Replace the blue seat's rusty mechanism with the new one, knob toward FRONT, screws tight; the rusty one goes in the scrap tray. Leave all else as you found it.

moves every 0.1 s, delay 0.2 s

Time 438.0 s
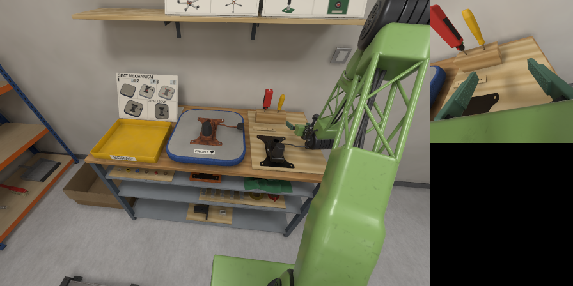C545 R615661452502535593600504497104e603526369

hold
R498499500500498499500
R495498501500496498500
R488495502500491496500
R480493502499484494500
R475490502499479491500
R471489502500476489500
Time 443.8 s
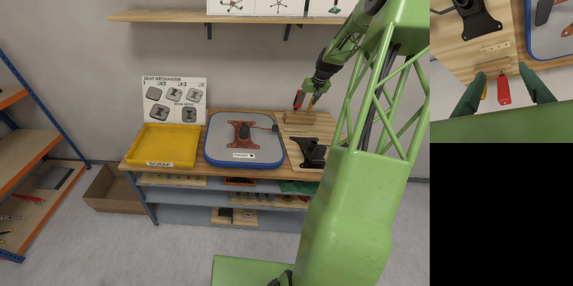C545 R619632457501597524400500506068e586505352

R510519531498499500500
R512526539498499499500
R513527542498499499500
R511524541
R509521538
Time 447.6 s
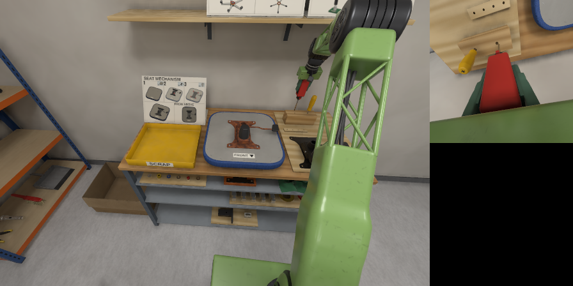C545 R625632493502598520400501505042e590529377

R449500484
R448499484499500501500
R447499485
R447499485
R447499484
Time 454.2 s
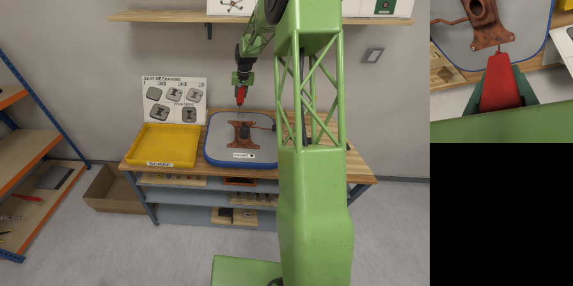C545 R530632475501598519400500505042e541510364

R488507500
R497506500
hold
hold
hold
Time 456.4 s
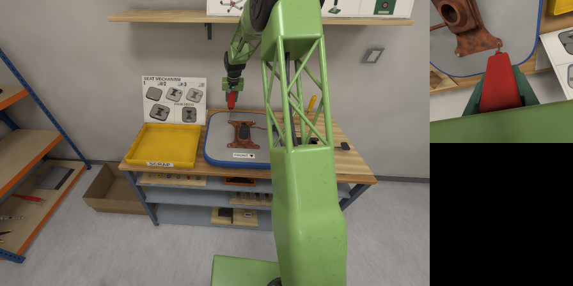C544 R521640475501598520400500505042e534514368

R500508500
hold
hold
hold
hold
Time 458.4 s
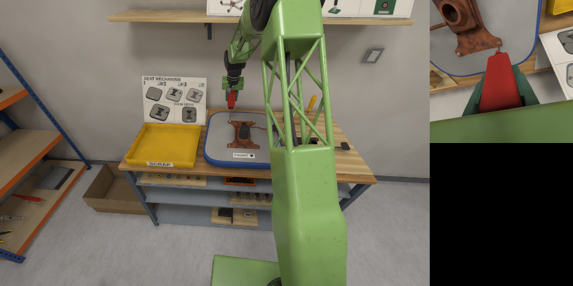C544 R521639476501598520400500505042e534514367

hold
R500504500
R500500500
R500493500
R500488499
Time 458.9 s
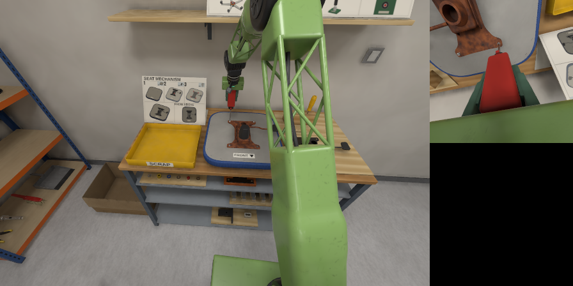C545 R521639475501598520400500505042e534514367

R500486492
R499488482
R498492469
R497496459
R496497454
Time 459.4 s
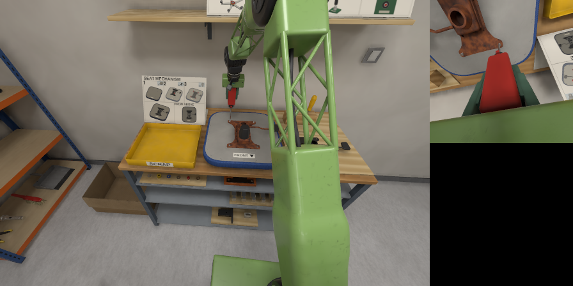C545 R520634471501598519400500504042e534510363

R496497452
R497498451
R497498451
R497497451
R497497452
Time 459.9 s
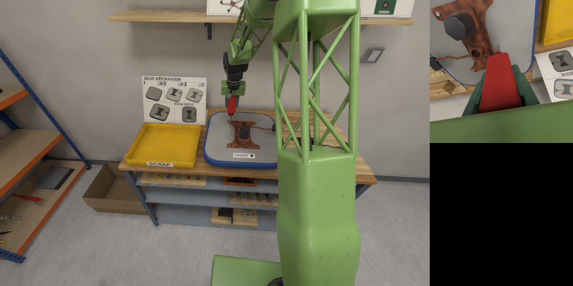C545 R519633447501598520400500504042e534498346

R497498457
R498500466
R499504479
R499507491
R499505498
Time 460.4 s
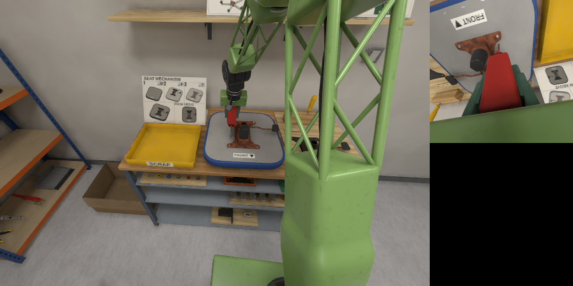C545 R517632423501598519400500504042e534489331

hold
hold
R500499500
hold
hold
R500503500
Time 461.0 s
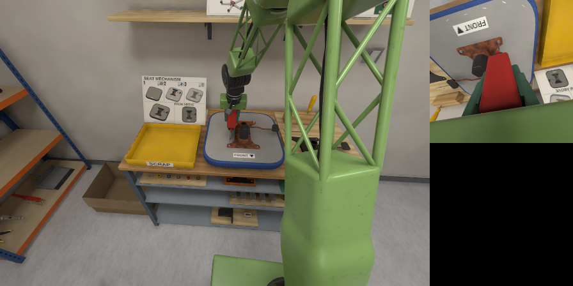C545 R517635421501598519400500504042e533489331

R500508500
R500510500
R500509500
R500507500
R500506500
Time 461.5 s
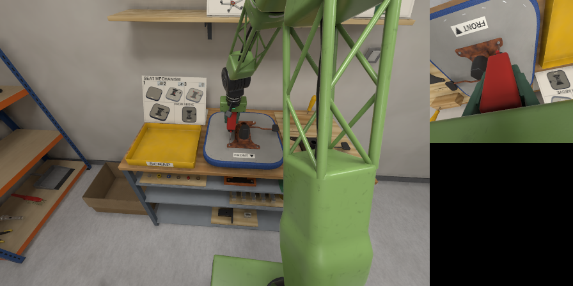C545 R517638421501598519400500504042e533490333

R500506499
R500506499501500500500
R500507500
R500508501
hold
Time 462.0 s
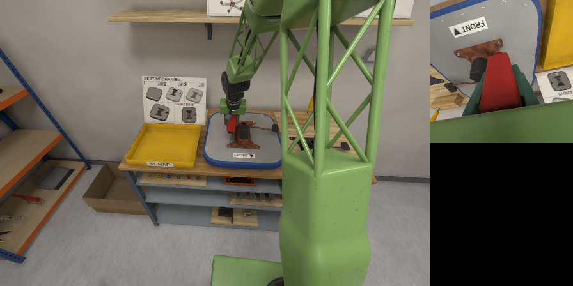C544 R517640421501598520400500504042e532491335

hold
hold
hold
hold
hold
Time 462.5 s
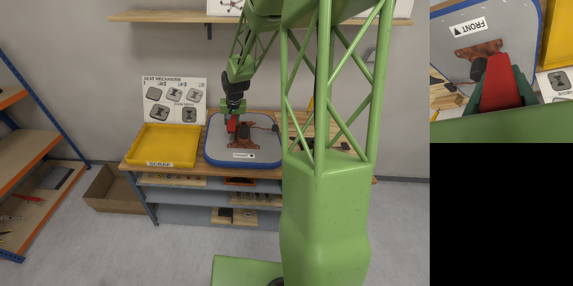C544 R517640421501598520400500504042e532491334

R500508501
hold
hold
hold
hold
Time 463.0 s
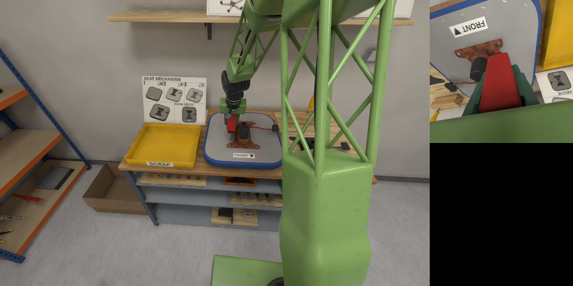C544 R517640421501598520400500504042e532491334

R500508501
hold
hold
hold
hold
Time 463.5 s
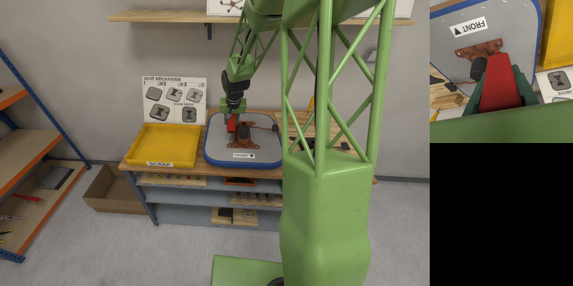C544 R517639421501598520400500504042e532491334

hold
R500509501
hold
R500509501
R500509501
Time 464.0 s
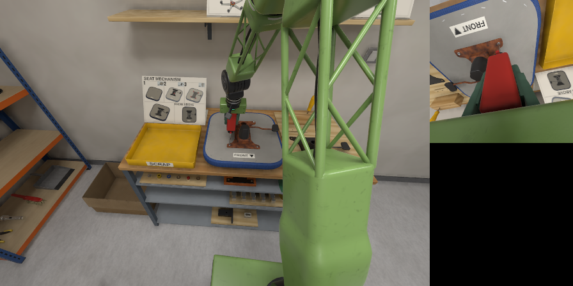C544 R517639421501598520400500505042e532491334

hold
R500509500
hold
hold
hold
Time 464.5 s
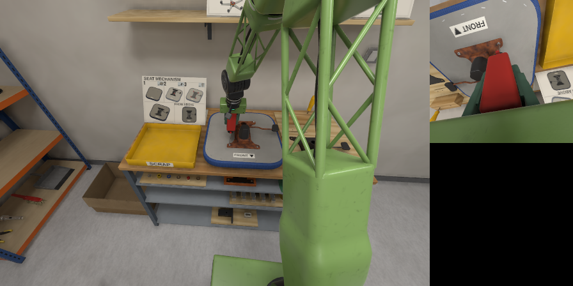C544 R517639421501598520400500504042e533490334

hold
R501504501
R500499501
R500493500
R501487499
